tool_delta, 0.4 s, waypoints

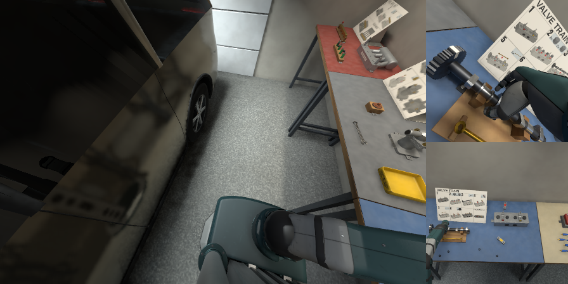R 822 618 -180, 0 100 0, 95 0 -30, 29, tips 15 17 124, 15 77 125, 6 44 74. Base. Camera 680, 0 84 54, 100 0 0

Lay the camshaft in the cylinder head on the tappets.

R500500508500500500501t500499500i500500500m500500500 B500500500
